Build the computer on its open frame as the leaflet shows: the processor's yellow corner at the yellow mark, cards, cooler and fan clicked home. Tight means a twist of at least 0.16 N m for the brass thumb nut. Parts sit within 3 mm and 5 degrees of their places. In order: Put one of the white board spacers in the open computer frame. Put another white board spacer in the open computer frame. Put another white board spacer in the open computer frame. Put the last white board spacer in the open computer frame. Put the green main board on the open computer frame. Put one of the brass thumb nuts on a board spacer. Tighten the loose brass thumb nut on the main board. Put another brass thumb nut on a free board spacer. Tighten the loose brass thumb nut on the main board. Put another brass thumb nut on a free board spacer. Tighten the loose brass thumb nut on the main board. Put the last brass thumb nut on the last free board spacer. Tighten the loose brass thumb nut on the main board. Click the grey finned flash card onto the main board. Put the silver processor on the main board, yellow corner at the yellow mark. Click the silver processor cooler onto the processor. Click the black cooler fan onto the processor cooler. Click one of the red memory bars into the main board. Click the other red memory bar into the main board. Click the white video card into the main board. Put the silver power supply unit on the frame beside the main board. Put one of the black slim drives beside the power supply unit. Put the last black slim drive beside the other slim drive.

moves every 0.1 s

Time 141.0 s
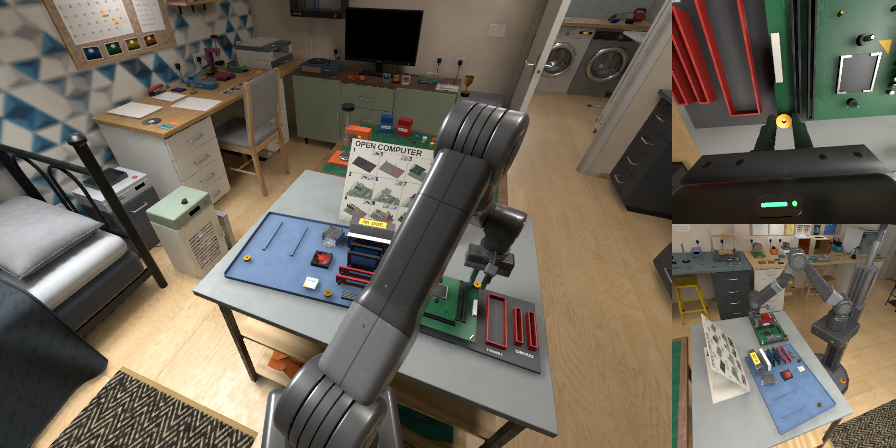C541 R601676386500600500412500547022e550549350

R499499499500559500500
R499499499500559500500
R499499499500558500500
R499499499500558500500
R499499499500559500500
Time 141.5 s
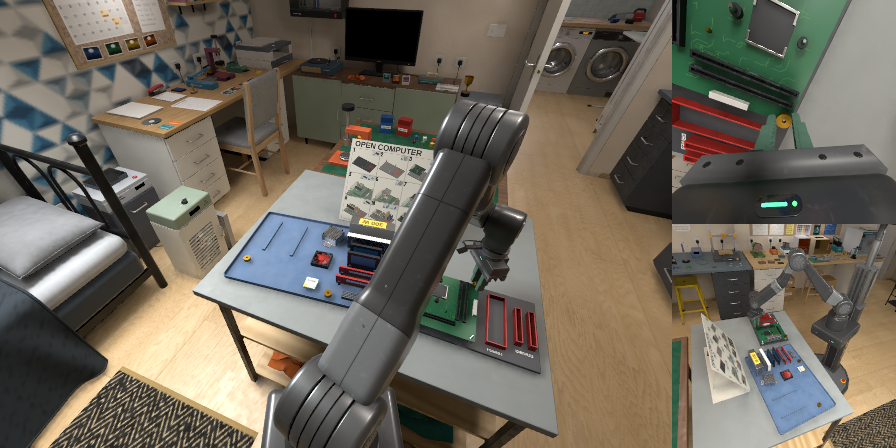C541 R601676386500600500503500600022e550549350

R499499499500559500500
R499499499500558500500
R499499499500558500500
R499499499500559500500
R499499499500559500500
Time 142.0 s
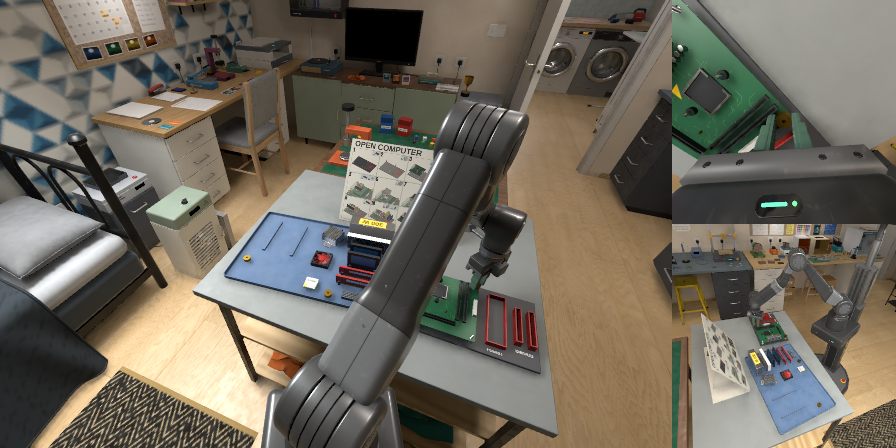C541 R601676386500600500591500542022e550549350

R499499499500558500500
R499499499500558500500
R499499499500555500500
R499499499500534500500
R499499499500512500500
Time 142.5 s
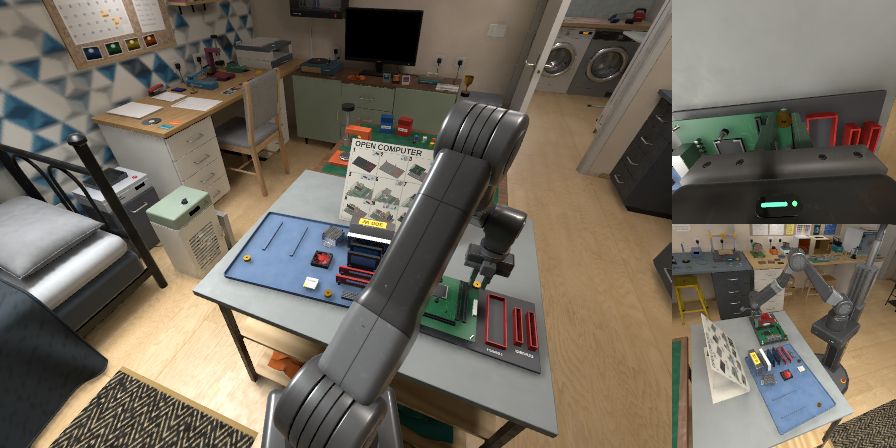C541 R601676386500600500591500459022e550549350

hold
hold
R499499499500500500510
R499499499500500500506
hold
hold
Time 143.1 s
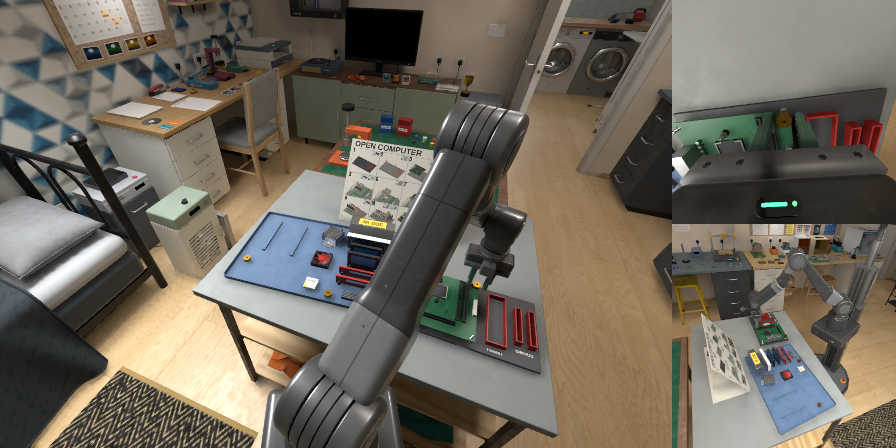C541 R601676386500600500591500458032e550549350

R499499500500496500500
R499499500500477500500
R499499499500456500500
R500498499501446500500
R500498499501445500500
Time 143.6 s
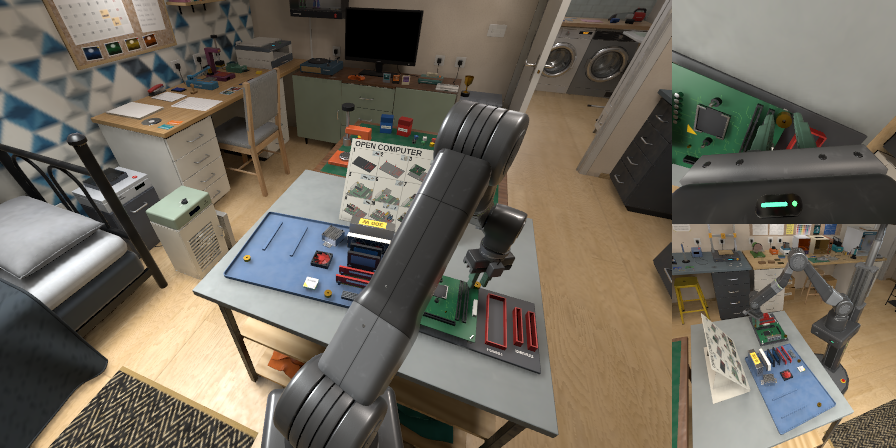C541 R601676386500600500597500523028e550549350

R499499499500445500500
R499500499500445499500
R499499499500445500500
R499499499500445500500
R499499499500444500500
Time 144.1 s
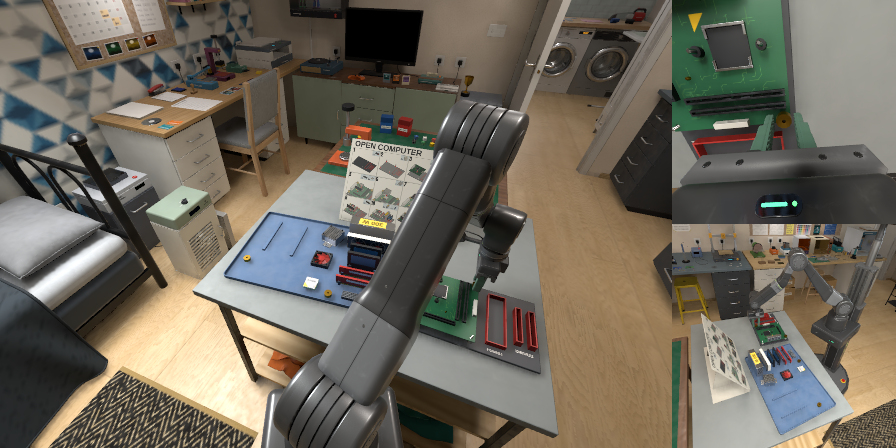C541 R601676386500600500529500596028e550549350

R499499499500444500500
R499499499500445500500
R500499499500445500500
R499499499500445500500
R499499499500445500500
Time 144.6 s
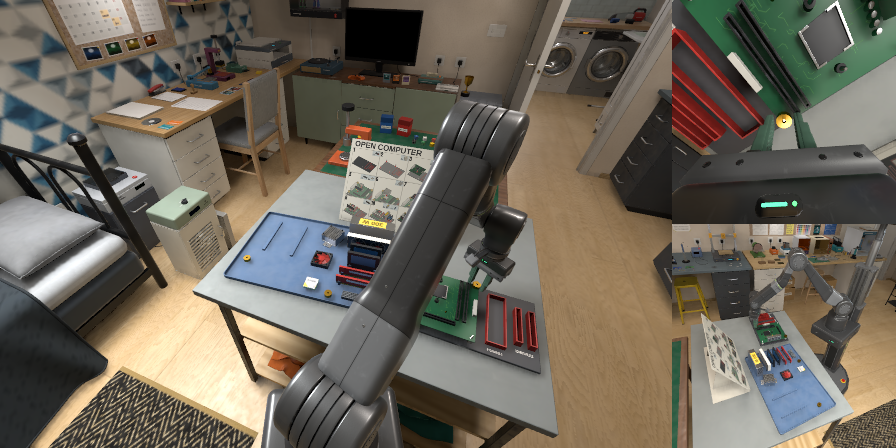C541 R601676386500600500432500573028e550549350

R499499500500445500500
R500499500500445500500
R499499499500445499500
R499499499500444499500
R499499499500444500500
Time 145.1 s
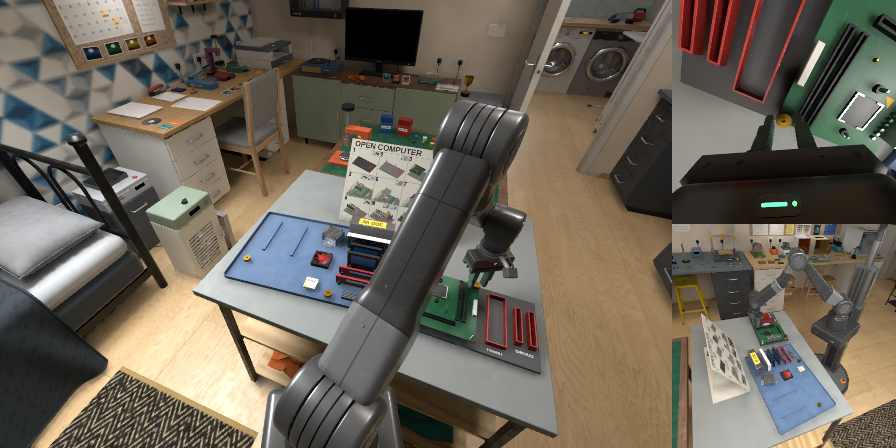C541 R601676386500600500403500477028e550548350

R499499499500449500500
R499499499500468500500
hold
hold
hold
R500499499500500500472
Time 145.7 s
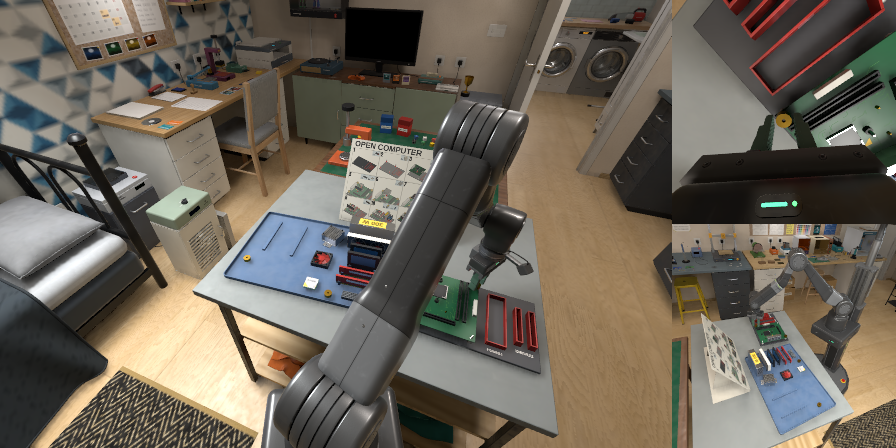C541 R601676386500600500419500442028e550549350

hold
hold
hold
hold
hold
R499499499501513500500
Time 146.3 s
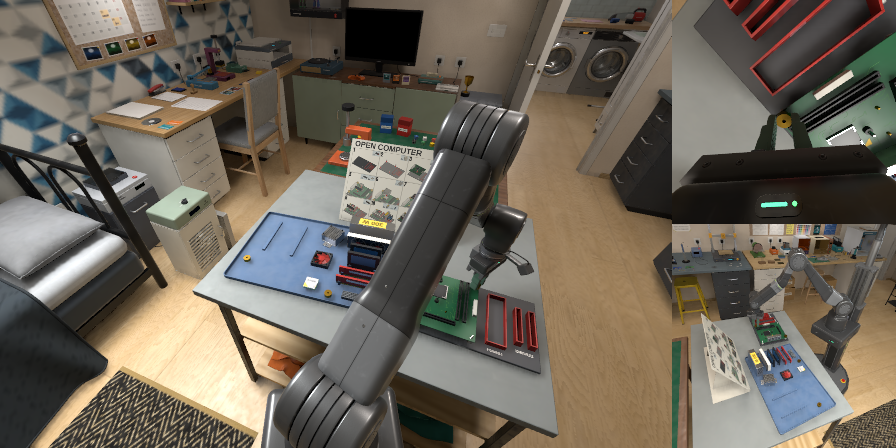C541 R601676386500600500417500444021e550549350

R499499499501535500500
R499499499500550500500
R499499499500554500500
R499499499500555500500
R499499499500555500500
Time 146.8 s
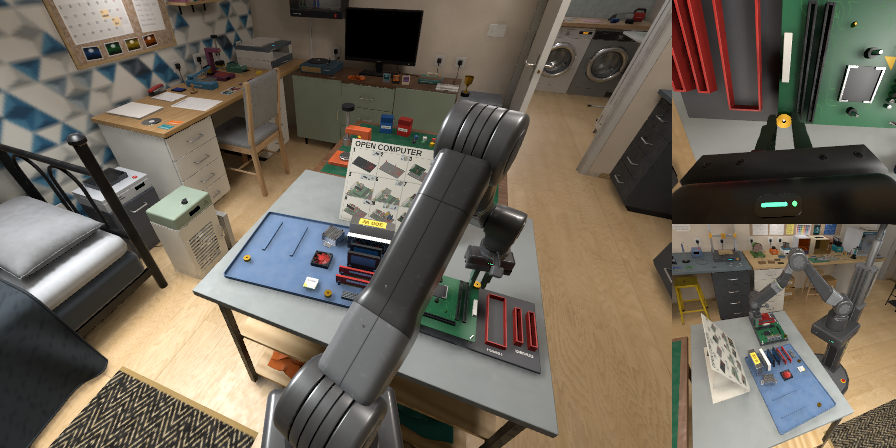C541 R601676386500600500406500534021e550549350

R499499499500555500500
R499499499500556500500
R499499499500556500500
R499499499500555500500
R499499499500551500500
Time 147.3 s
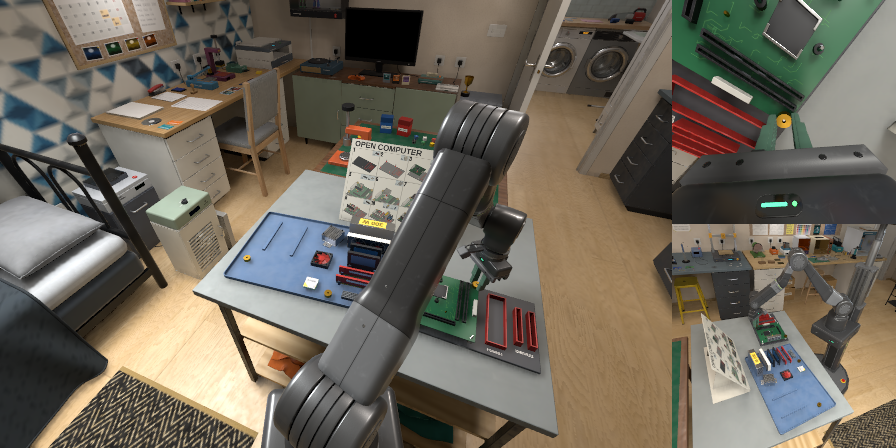C541 R601676386500600500472500596021e550549350

R499499499500545500500
R499499499500539500500
R499499499500534500500
R499499499500530500500
R499499499500527500500
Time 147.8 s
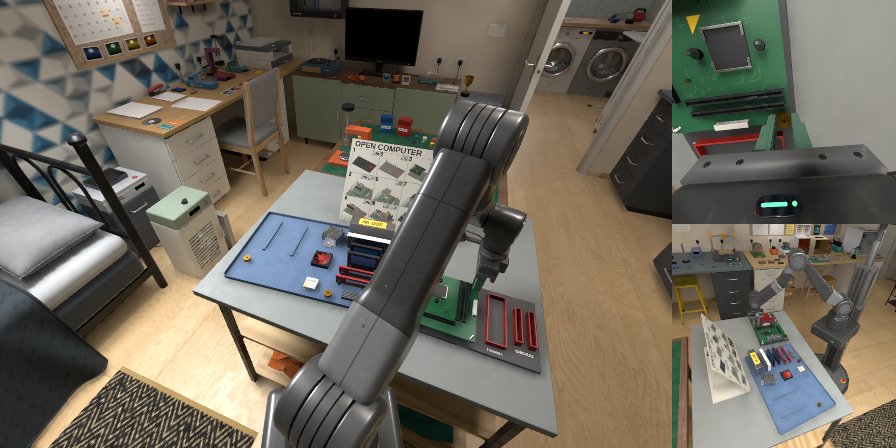C541 R601676386500600500546500589021e550549350

R499499499501523500500
R499499499501520500500
R500499499500514500500
R500499499500507500500
hold
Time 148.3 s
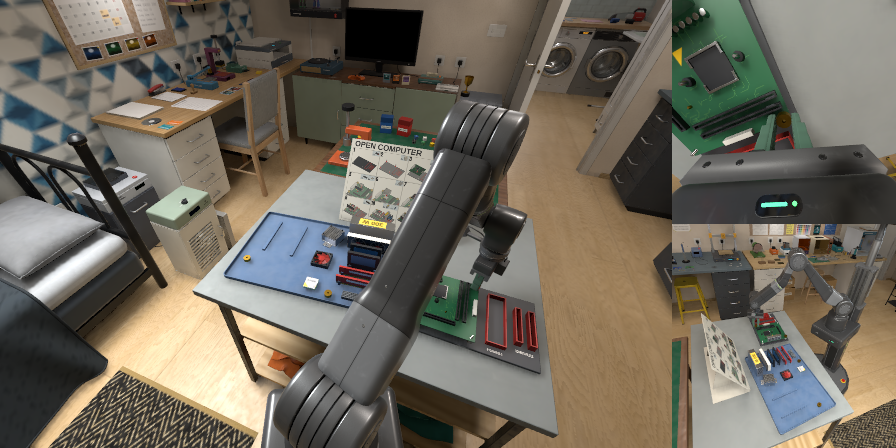C541 R601676386500600500565500576021e550549350

hold
R499499499500501500513
hold
hold
hold
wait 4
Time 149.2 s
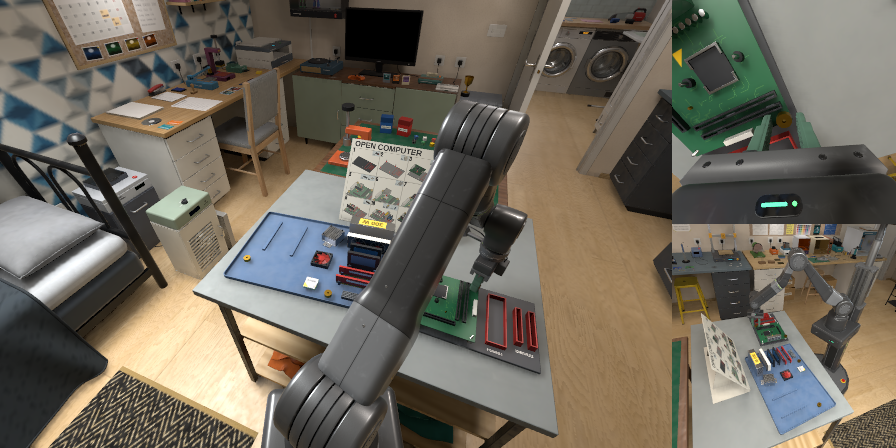C541 R601676386500600500566500575034e550549350

R499488500
R496477500
R486470502500498500500
R473470504500495500500
R456478507500491500500
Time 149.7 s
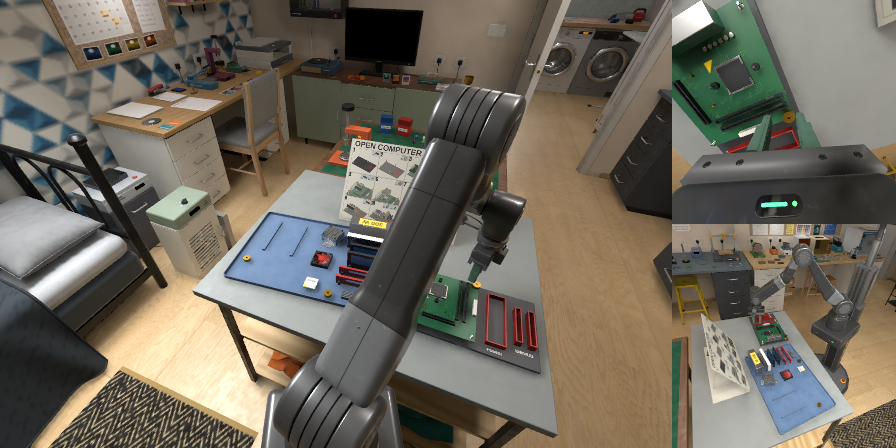C541 R597667387500600500564500576034e543541346

R443490509500488500500
R438496511500488500500
R437498511500488500500
R437498510500487500500
R437498510500487500500
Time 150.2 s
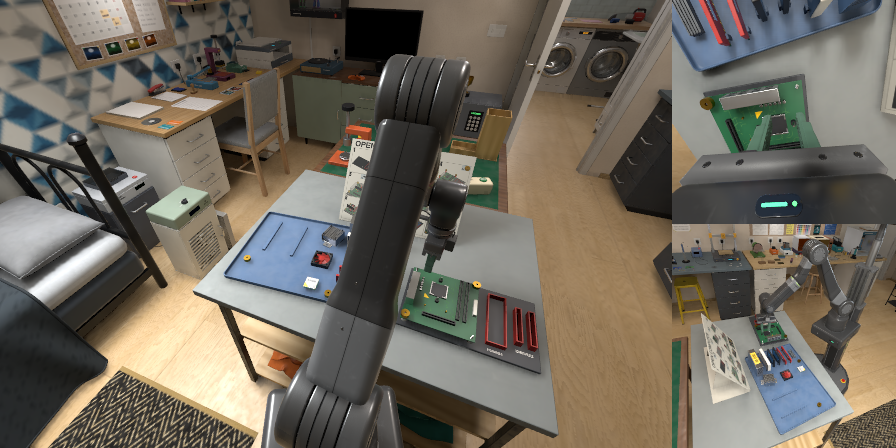C541 R562662393501600500544500590034e524533347

R437498510500488501500
R437498511501488501500
R437498511501488500500
R437498511500487500500
R438498511500487501500
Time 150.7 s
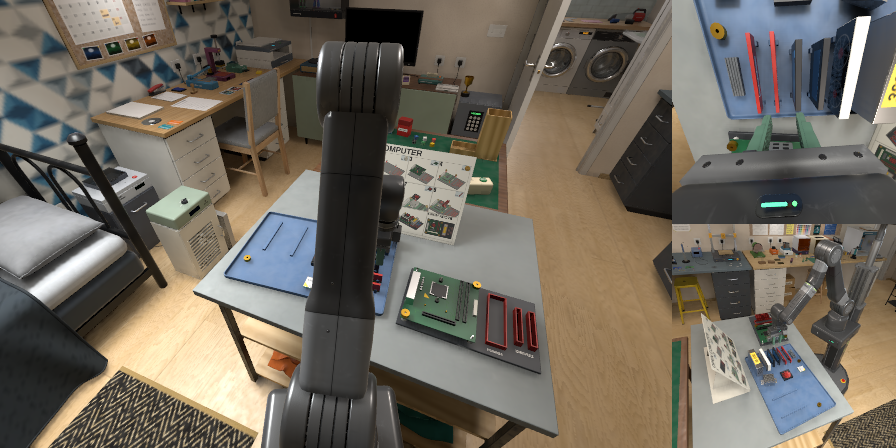C541 R528662400501600500521499598034e505529348

R438499510500488501500
R438498510500488501500
R437498511500487501500
R437499511500487500500
R438499511500488500500
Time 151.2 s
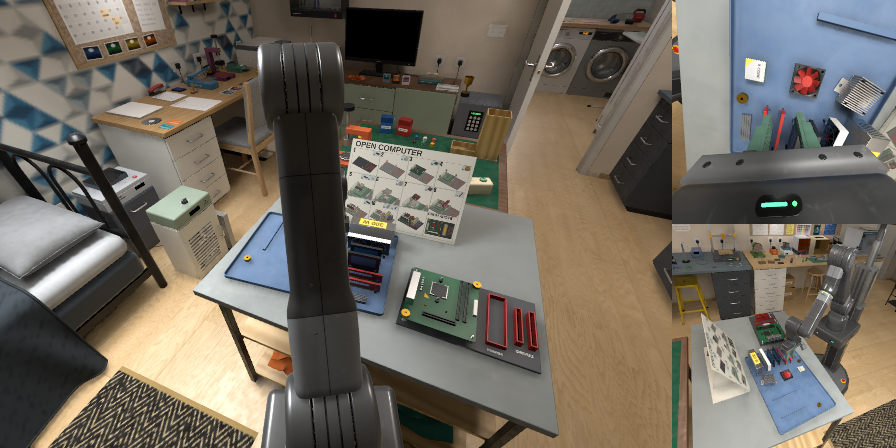C541 R494661406501600500497500600034e487530348

R438498511500488501500
R438498512500488501500
R438499511500487501500
R438498511500487501500
R438498511500488501500
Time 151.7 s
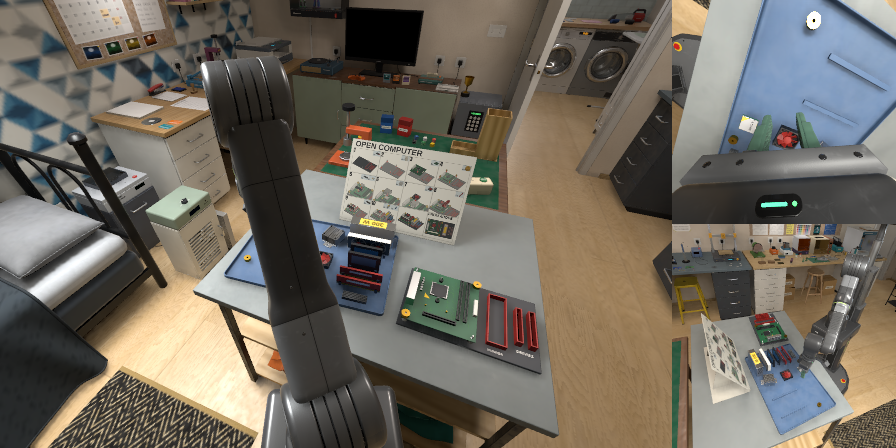C541 R460661412501600500474500597034e470535349

R439500511500488501500
R441506510500488501500
R445514510501489501500
R460526507501492500500
R477535503500495500500
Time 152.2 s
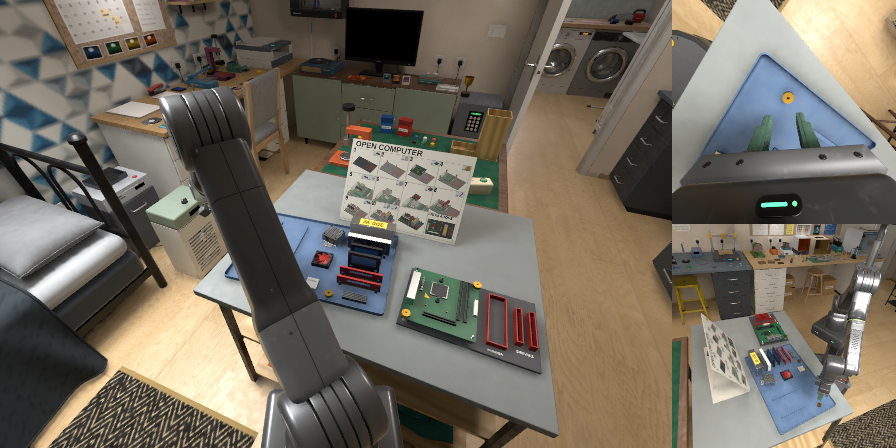C541 R430667417501600500455500589034e453546353

R491532501
R498523500
R501512499501500501500
hold
hold
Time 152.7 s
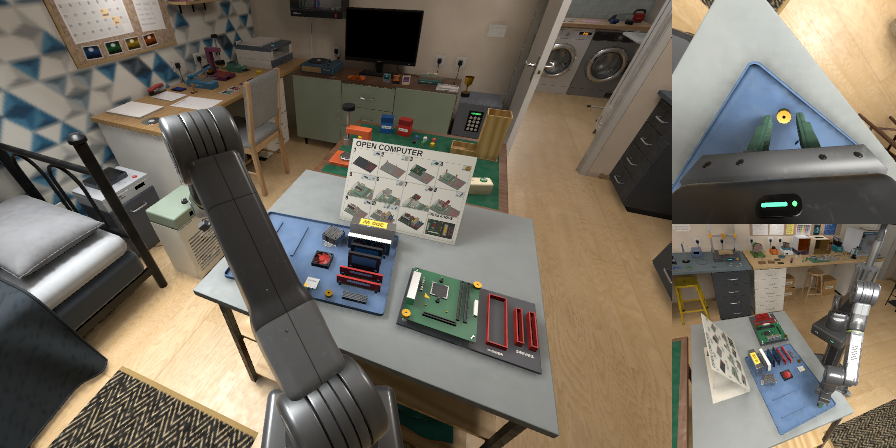C541 R427678418500600500453500588034e449553357

hold
hold
hold
R502499500
R503499500
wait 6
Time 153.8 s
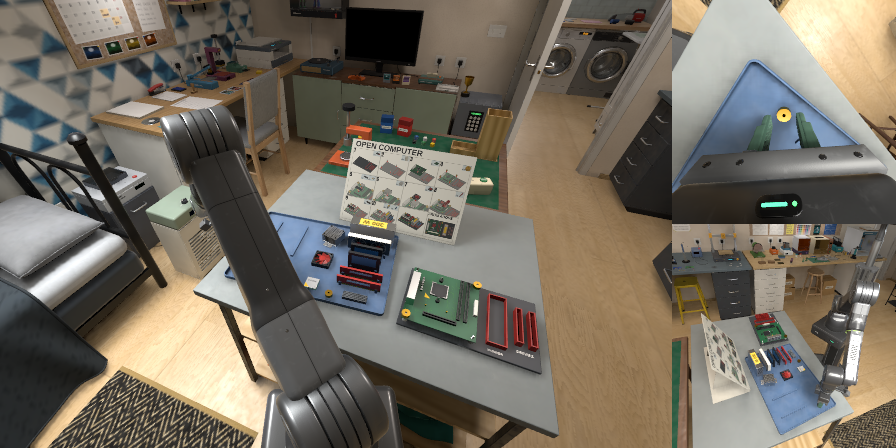C541 R428678418500600501453500588034e450553357

R501505499500499500500
R501511499
R501511499
R501507499
R501503499
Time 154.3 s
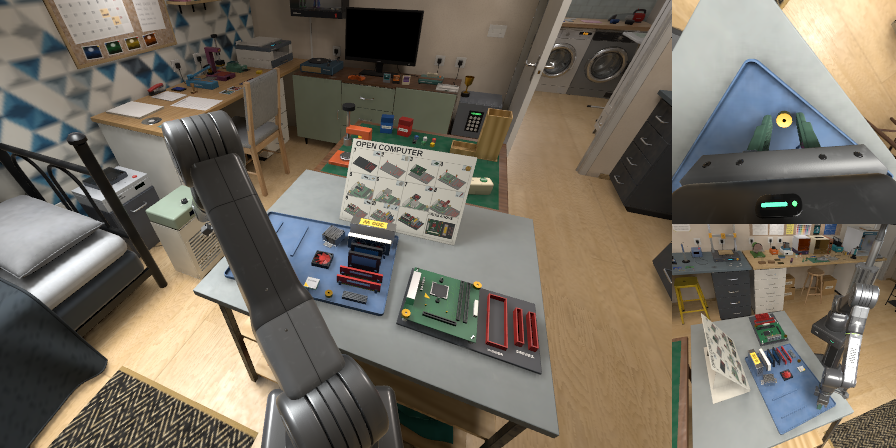C541 R428683418500600500453500588034e449555358

hold
hold
R500499499499500500466
hold
hold
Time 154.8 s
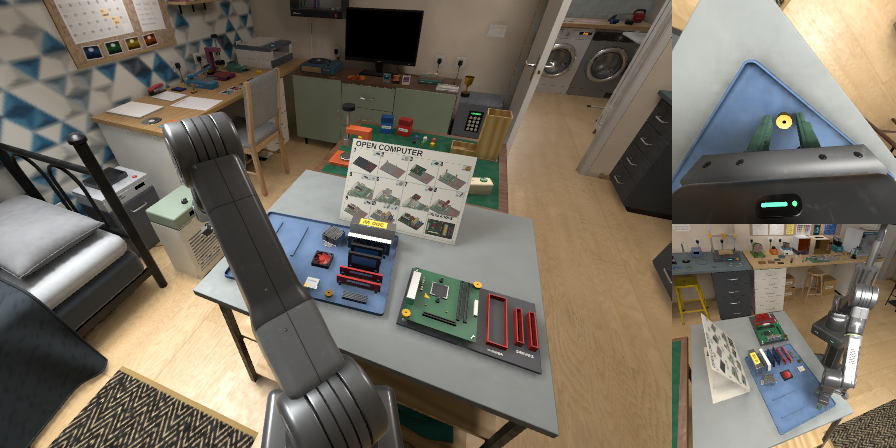C541 R428683418500600500452501588034e448556359

hold
hold
hold
hold
hold
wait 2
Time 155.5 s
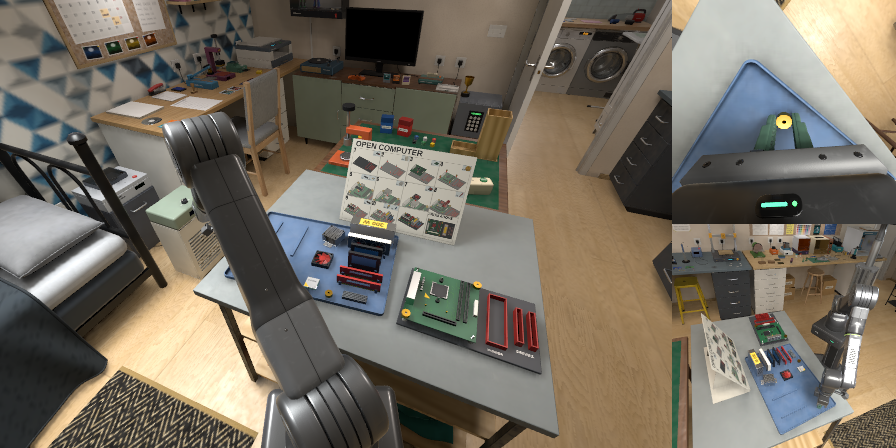C541 R428683418500600499452501588022e448556359

R501488500
R502476499
R506464498501497501500
R512458498500491500500
R528459497500479500500
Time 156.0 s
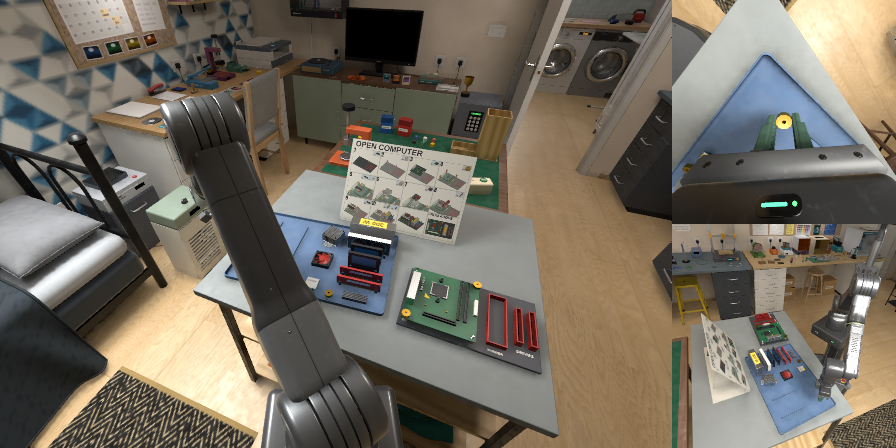C541 R432667417500600500443500582022e453547354

R545466495500467500500
R557479493500458500500
R562492492500453500500
R564499492500451499500
R564499492500451499500
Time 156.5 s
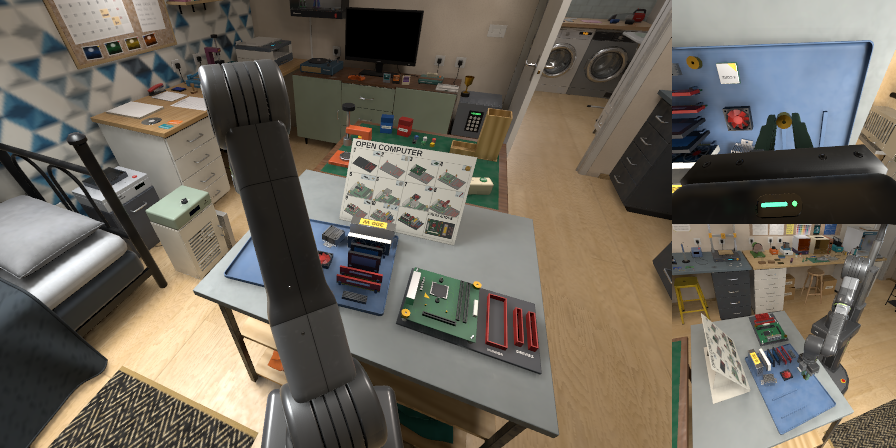C541 R463660414500600500401500514022e470535350

R564499491500451499500
R564499492500451500500
R564500492500451500500
R564499492500451499500
R564499491500451499500
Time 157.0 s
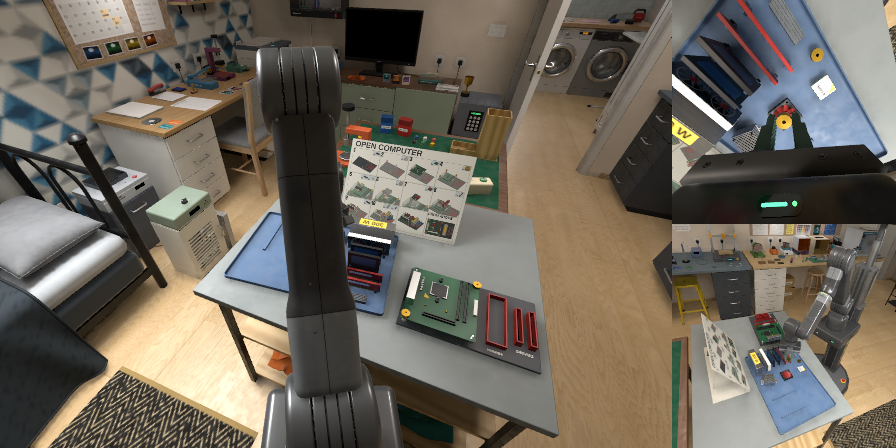C541 R498660410499600500429499429022e488531350

R563499492500451499500
R564500492501451499500
R564500492501451500500
R563499492500451500500
R563499493500451499500
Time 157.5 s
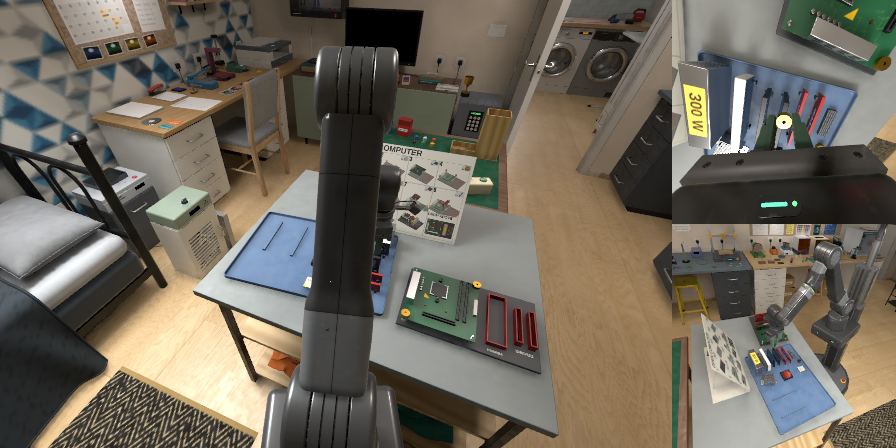C541 R532660406499600500514500401022e506531350

R563499492500452499500
R561500492501453499500
R553505493501459499500
R542510495500467499500
R525516497500479499500
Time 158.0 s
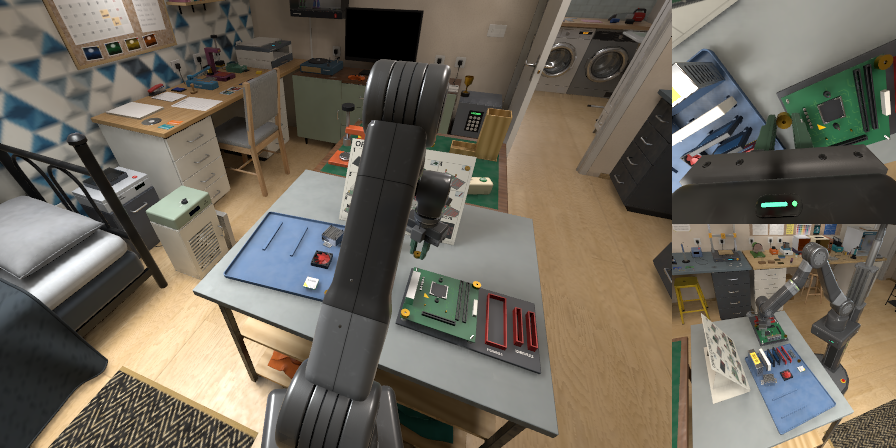C541 R561663402500600500577500437022e522535351

R510518498500491500500
R502511499
R499503499
hold
hold
R499499500
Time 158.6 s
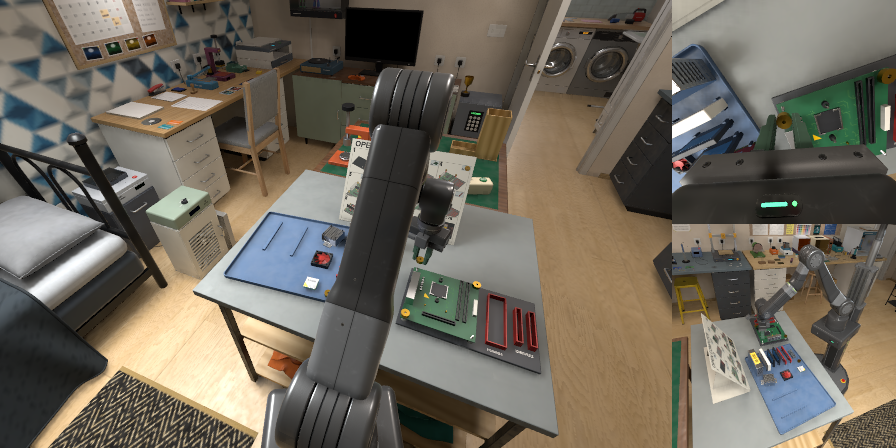C541 R562667402500600500580500440022e525539354

hold
R498499500
R497499500
hold
hold
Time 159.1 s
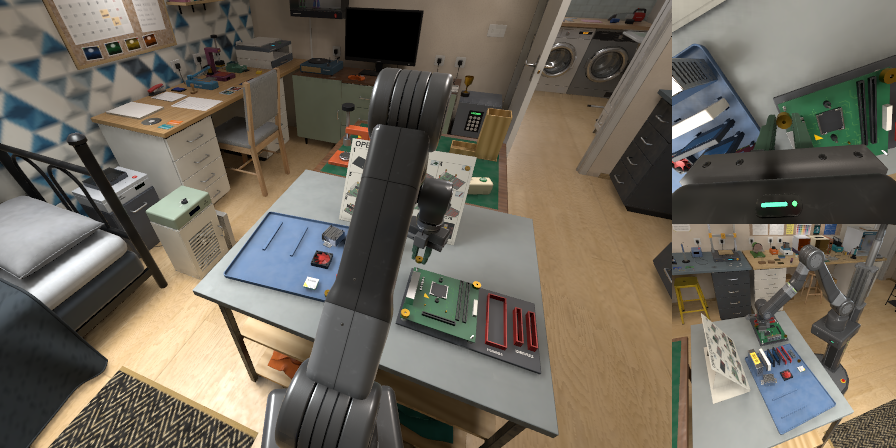C541 R561667402500600500580500440022e525539354

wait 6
R499499498
hold
hold
R500499499
hold
hold
hold
hold
hold
R499509499
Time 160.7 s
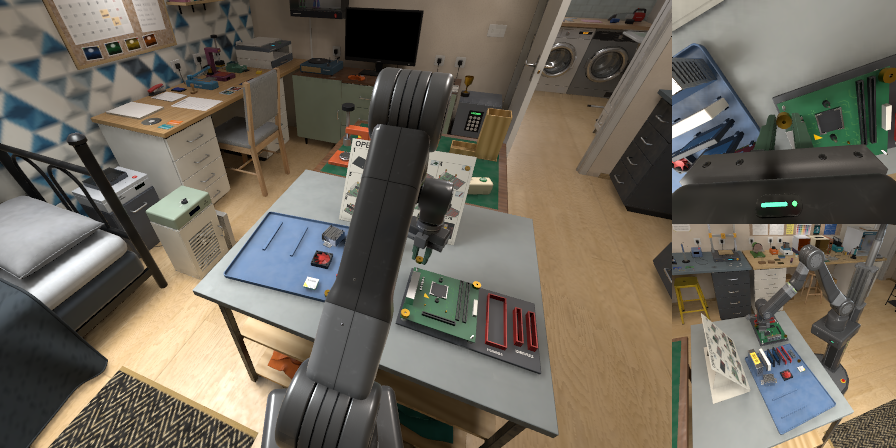C541 R562667402500600500580500440022e525539354

R500518499
R500517500
R500510499
R499507499501499499500
R499507499
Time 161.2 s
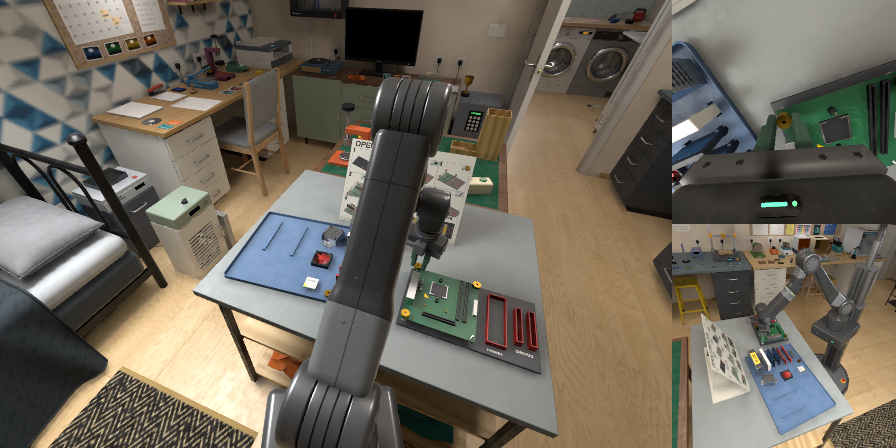C541 R562675402500600500580500440022e527543358

R499505499500500500500
hold
hold
R499501499500525500500
R499501499500549500500
